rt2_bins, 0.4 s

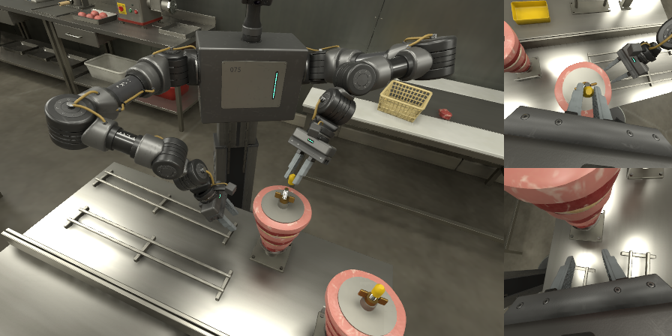R 472 -110 149, 15 55 -82, 96 -27 0, 50. L 502 39 341, 31 -48 -82, -84 -54 0, 18. Base. Camera 1002 -220 841, -72 21 -66, 20 98 9

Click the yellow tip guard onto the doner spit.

0 128 128 128 128 128 128 139 135 119 125 128 128 128 255 128 128 128
